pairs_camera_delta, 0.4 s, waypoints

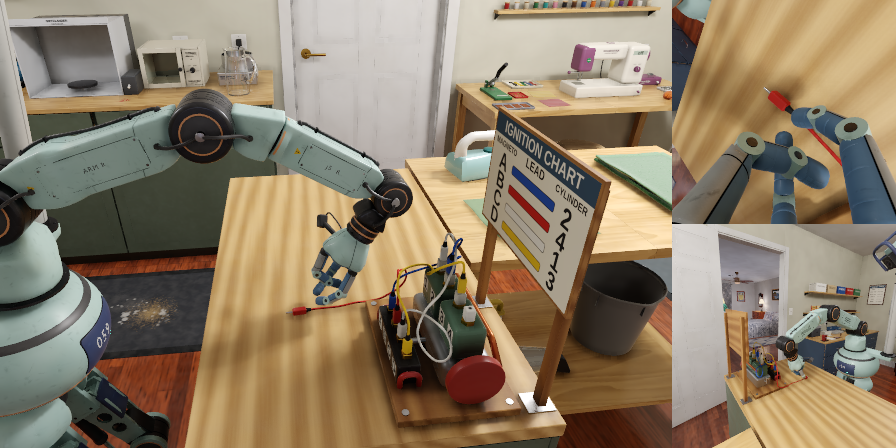R -39 137 982, -55 78 30, 81 40 43, 25, tips 0 28 103, 14 8 146, -14 8 147. Base. Camera 1514, -1 -87 -50

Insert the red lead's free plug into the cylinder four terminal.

position x=-30 y=+29 z=+8 grip=-1 thumb thumb_x=+0 thumb_y=+0 thumb_z=+0 index index_x=+1 index_y=+0 index_z=+0 middle middle_x=+0 middle_y=+0 middle_z=+0 | base forward=+0 left=+0 turn_left=+0.0
